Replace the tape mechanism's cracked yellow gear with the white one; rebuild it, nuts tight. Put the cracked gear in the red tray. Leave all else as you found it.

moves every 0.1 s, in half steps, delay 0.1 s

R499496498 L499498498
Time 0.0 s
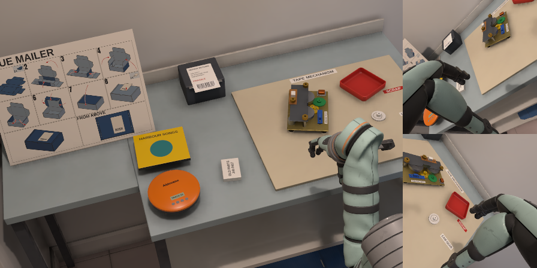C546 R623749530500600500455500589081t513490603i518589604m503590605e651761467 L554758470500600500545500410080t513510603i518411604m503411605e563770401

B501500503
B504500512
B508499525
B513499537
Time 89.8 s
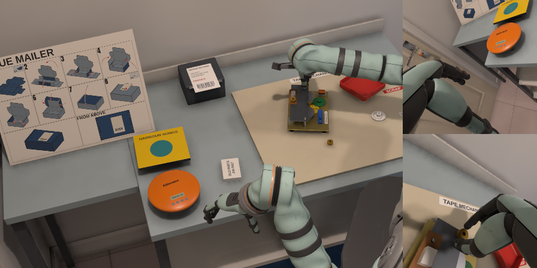C546 R556790577499600500537500593011t513523604i513556605m505536558e620750533 L499758434500600500592500460080t513510603i518411604m503411605e549770387

Rm500501503
Rt500501500i500498500m500501503
Rt500505500i500494500
hold
R501496497500498500500i501494500
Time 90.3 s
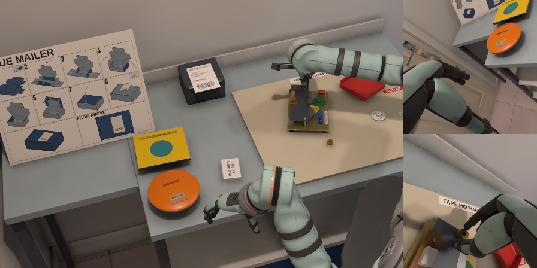C546 R556790577500600500537500593009t513524604i513554606m505537562e619750533 L499758434500600500592500460080t513510603i518411604m503411605e549770387

Rt500499500i501494500
R501496497500496500500t500503499i501495499
R501496497500492500500t501508498i501492497m500500498
R501496496500476500500t501511497i502490496m500500497
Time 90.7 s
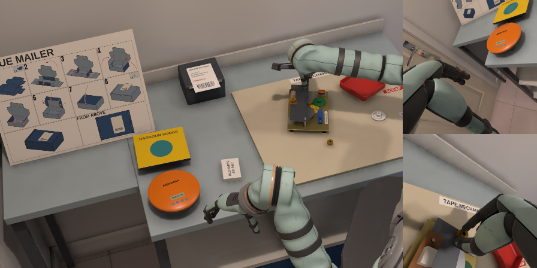C546 R556790578500600500535500594006t513525605i513550606m505537562e620749533 L499758434500600500592500460080t513510603i518411604m503411605e549770387

R501496496500458500500i501491496
R501494496500432500500m500500497
R503496495500410500500e578430531
R503496495500398500500i502489496m500500497
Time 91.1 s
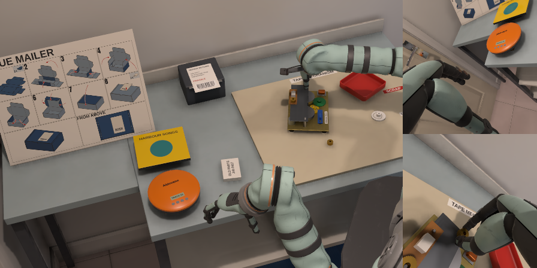C546 R556790577500600500503500600004t513527604i513551605m505537559e629743537 L499758434500600500592500460080t513510603i518411604m503411605e549770387

R503494495500394500500
R503496495498394501500m500500497
R503496495498396501500t500507498
R503496495498404501500
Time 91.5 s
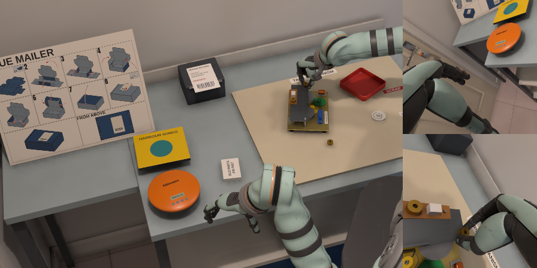C546 R556790577501600501432500573003t513529604i513552606m505537556e641726543 L499758434500600500592500460080t513510603i518411604m503411605e549770387

R504494499498418501500m500500498
R505494503500424500500
R503494501500416500500m500501498
R502494499498402501500
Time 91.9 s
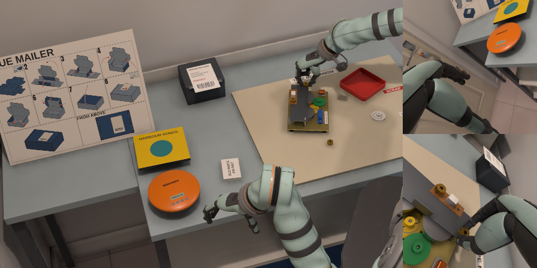C546 R556790577501600501401501516003t513529604i513552605m505537554e639716547 L498759434500600500592500460080t513510603i518411604m503411605e549770387

R501496497496394501500i502486496
R499496498498394501500
R499494496500406500500
R498494494500424500500
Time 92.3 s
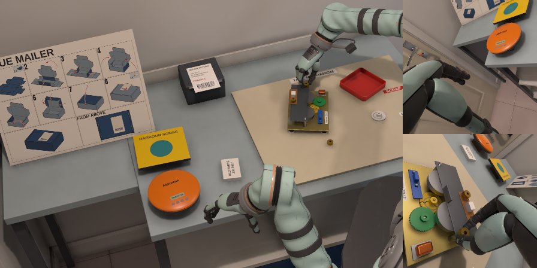C546 R556790578500600500418500443003t514529604i513552606m505538553e626727546 L499758434500600500592500460080t513510603i518411604m503411605e549770387

R501494496499444498500
R501494496501462497500
R501496497502478499500t500509497i502489496
hold
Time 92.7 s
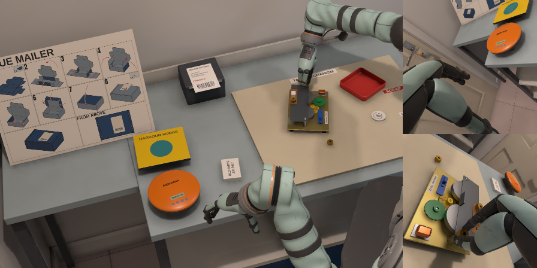C546 R556790577500600500451500413004t514527604i513550605m505538552e612728547 L499758434500600500592500460080t513510603i518411604m503411605e549770387

hold
R501494497501504497500t499508498i501491497
R501494497500510500500t500503499i501496499
R502496499500530500500t500499500i500501500
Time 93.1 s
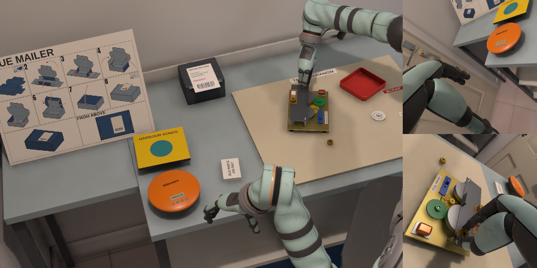C546 R556790577500600501453501412004t513527604i513550605m505538552e611728547 L499758434500600500592500460080t513510603i518411604m503411605e549770387

R502496499500552500500i500501500
R504496499500576500500t500498500i499501500
R504496499501596502500t500498500i499502500
R504496499501604502500t501496500i500503500e594466496
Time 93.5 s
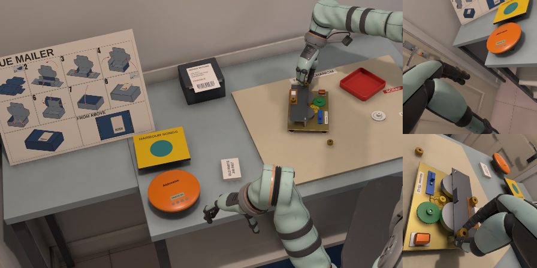C546 R556790577501600500424501435007t513525604i513552606m505538552e622728546 L499758434500600500592500460080t513510603i518411604m503411605e549770387

R504496499501604502500t500498500
R503496497501594502500i500502499
R500496494501580502500i500501499e523444507
R499496492501574502500e513474502
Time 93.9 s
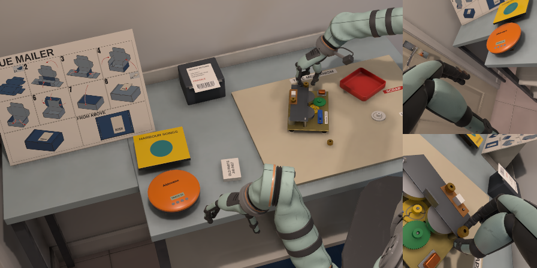C546 R557790578502600501400501505012t513523604i513556606m505538552e638717547 L499758434500600500592500460080t513510603i518411604m503411605e549770387

R499496490499576503500e522534484
R499496496501582504500m500499502e522574472
R503496501503592501500m500500505
R501494502503602501500m500500505
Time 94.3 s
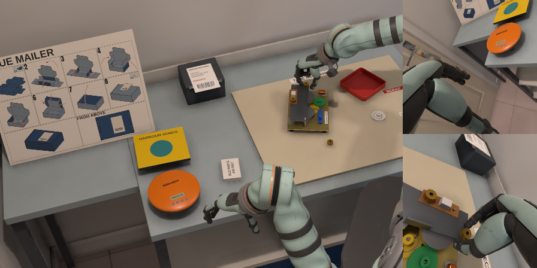C546 R556790576501600500419501559012t513523604i513556605m505538553e642721544 L499758434500600500592500460080t513510603i518411604m503411605e549770387

R498494501503608501500
R498496501502608499500
R498496501502598499500m500500502
R499498498501582497500
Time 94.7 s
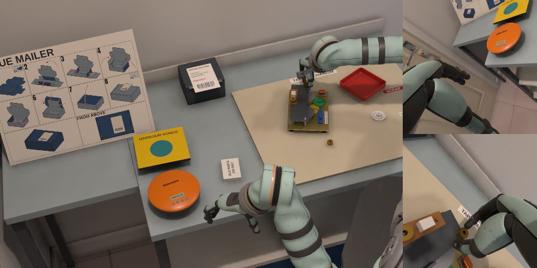C546 R556790577499600500485500599012t513523604i513556605m505538558e633739539 L499758434500600500592500460080t513510603i518411604m503411605e549770387

R501498497501560497500m500500502
R503498497499542498500m500500502
R503498495499524498500
hold
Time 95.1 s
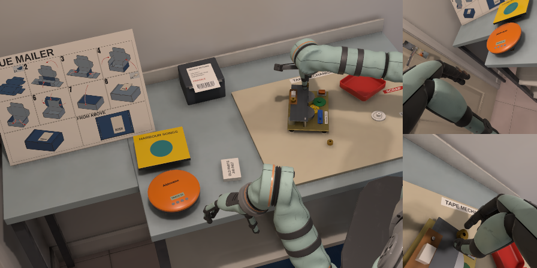C546 R556790578499600500533500594012t513523604i513556605m505538560e621749534 L499758434500600500592500460080t513510603i518411604m503411605e549770387

Rm500500501
R501496497500500500500
Ri500501500m500499502
Rt499504500i500496500
hold
R501498497500498500500t500504500
